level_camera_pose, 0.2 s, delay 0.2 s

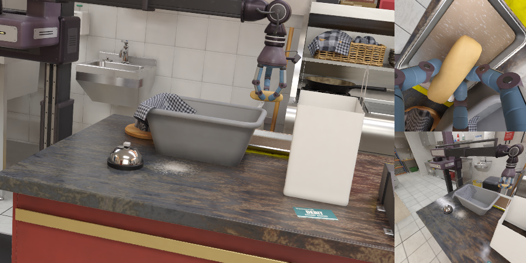R 238 261 1544, 0 100 0, -5 0 -100, 25, tips 0 -33 146, 12 8 145, -12 7 146. Camera 1335, 3 25 97, 99 -11 0
R560565636500600500495500400025t500500500i500500500m500500500

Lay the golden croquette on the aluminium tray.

R559577636500600500495500400010t500507498i500496499m500495499
